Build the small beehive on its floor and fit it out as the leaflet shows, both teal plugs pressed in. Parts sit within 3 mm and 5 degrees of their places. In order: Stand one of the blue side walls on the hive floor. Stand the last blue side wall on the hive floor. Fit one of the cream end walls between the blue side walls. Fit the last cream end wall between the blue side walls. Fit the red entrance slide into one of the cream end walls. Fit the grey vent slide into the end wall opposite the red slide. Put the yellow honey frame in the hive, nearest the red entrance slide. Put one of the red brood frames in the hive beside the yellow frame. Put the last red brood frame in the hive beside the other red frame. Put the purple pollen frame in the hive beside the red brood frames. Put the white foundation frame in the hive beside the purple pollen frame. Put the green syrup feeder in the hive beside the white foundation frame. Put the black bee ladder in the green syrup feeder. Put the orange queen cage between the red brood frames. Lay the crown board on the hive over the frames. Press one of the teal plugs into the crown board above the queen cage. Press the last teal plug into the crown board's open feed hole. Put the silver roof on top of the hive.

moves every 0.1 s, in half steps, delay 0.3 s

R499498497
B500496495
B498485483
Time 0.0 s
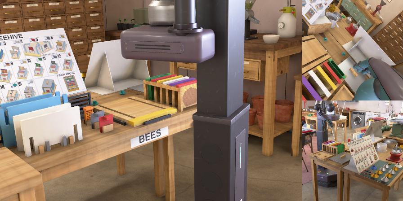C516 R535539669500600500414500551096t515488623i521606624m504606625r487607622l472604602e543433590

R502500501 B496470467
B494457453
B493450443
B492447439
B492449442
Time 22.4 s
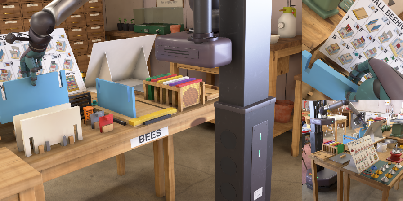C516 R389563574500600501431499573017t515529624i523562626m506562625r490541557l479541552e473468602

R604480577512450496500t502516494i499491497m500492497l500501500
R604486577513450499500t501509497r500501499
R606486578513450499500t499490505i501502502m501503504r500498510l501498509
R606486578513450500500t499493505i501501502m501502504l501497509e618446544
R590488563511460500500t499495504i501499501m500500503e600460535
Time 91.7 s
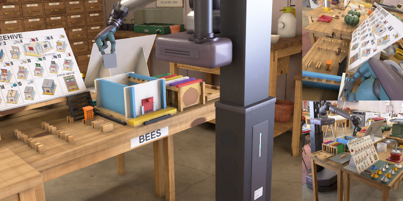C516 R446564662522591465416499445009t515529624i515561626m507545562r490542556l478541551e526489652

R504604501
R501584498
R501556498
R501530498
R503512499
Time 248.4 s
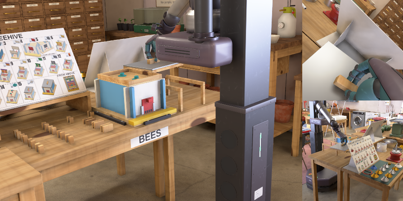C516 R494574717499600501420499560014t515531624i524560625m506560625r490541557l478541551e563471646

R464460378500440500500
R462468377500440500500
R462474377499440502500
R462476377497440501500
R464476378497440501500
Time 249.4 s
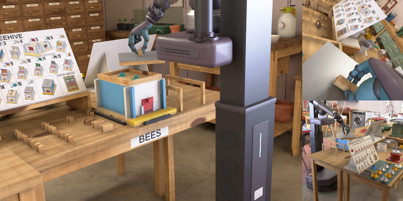C516 R479559668500600500402500480014t515531624i524560625m506560625r490542556l478542551e573465640

R466494385498444499500
R469524395498450499500t503525490r500501500
R477546419500462500500
R487556448499476502500
R495544474
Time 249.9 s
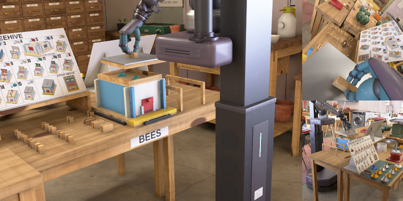C516 R472558644500600500418500442014t515531624i524560625m506560625r490542556l478542551e567466642

R500526489
R501508496500498500500
R501500498
hold
hold
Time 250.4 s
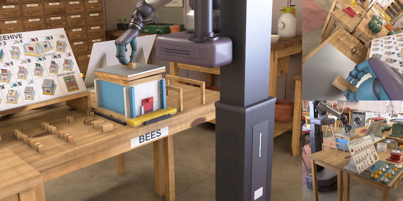C516 R470566638500600499425500434014t515531624i524560625m506560625r490543556l478542551e564471646

hold
hold
R503498499
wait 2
R501498498500500504500
R501500498500502506500
R501506498
R501512498500500504500
R501516498
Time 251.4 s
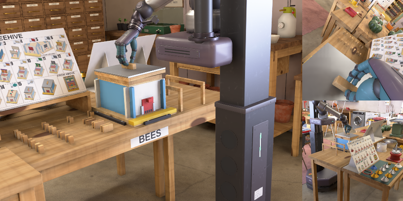C516 R470567638499600499425499434014t515531624i524560625m506560625r490543556l478542551e565472646

R501518498
R501512498
hold
hold
Rt503519494i498490497m500490496
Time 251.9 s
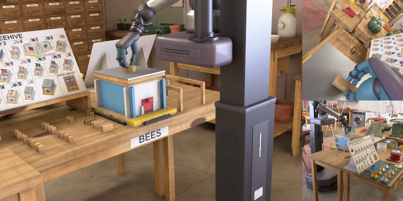C516 R470570638497600499425497434014t515531624i524560625m506560625r490543556l478542551e565475647

Rt501507498i499497499m500497498
R501496498t500499500i500501500m500501500
Rt500497500i500503500m499503500
Rt500496500i500505500m500505500
R503494499t500484500i500517500m500517500r500499502l500498504
R503472499t500476500i500525500m500522500r500498506l500499503
R507444498t500481500m500521500r500499504l501498505
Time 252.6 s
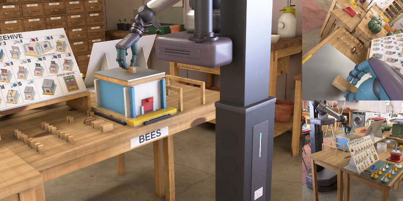C516 R470570638497600500425497434020t515528624i524563625m506563626r490543556l478542551e565475647

R524416498501500498500l501499503
R547404500501500496500i500503500r500500502e550444457
R568408502500500496500l500500502
R577424501500500496500r500500502
R568444502500500496500r500500502l500500502
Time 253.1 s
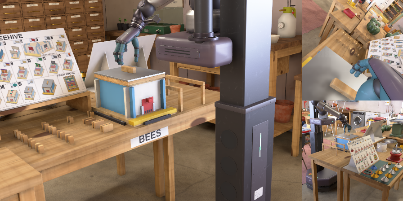C516 R472561638497600500425498434069t515505624i524588625m506589626r490541561l478539556e569467642

R551462500r500500502
R528478500r500500502l501500502
R513490499
Rr500499501
Rr500499501
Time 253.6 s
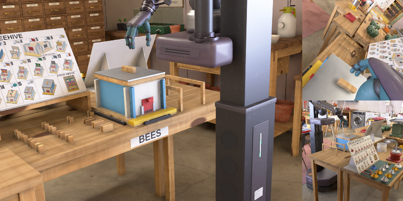C516 R485547639499600500425500434070t515504624i524589625m506589626r490541564l478539559e580460634

hold
hold
hold
hold
hold
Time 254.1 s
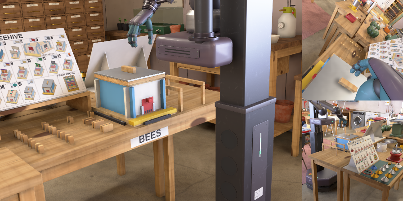C516 R486547639500600500425500434070t515504624i524589625m506589626r490540566l479539560e581460634

hold
hold
hold
hold
hold
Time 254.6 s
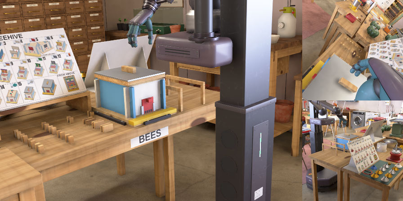C516 R486547639500600500425500434070t515504624i524589625m506589626r490540566l479539560e581460634

done
